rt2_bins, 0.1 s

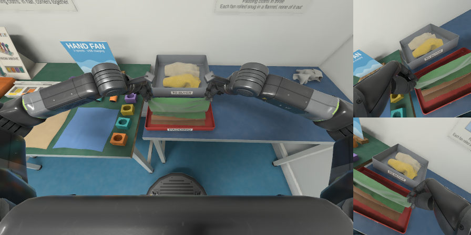R 449 -139 960, 0 21 -98, 100 0 0, 0, tips 18 49 124, 24 56 127, 5 35 117, -10 42 56, -22 42 51. L 449 123 959, 0 -21 -98, -100 1 0, 0, tips 17 -49 122, 26 -53 126, 5 -36 118, -10 -43 56, -22 -42 51. Base. Head 0 55. Camera 82 0 1374, 54 0 -84, 0 -100 0

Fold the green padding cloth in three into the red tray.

0 135 128 133 128 128 128 254 128 128 128 128 128 128 128 128 128 128 128 128 128 128 128 135 128 133 128 128 128 255 128 128 128 128 128 128 128 128 128 128 128 128 128 128 128 128 128 128 128 128
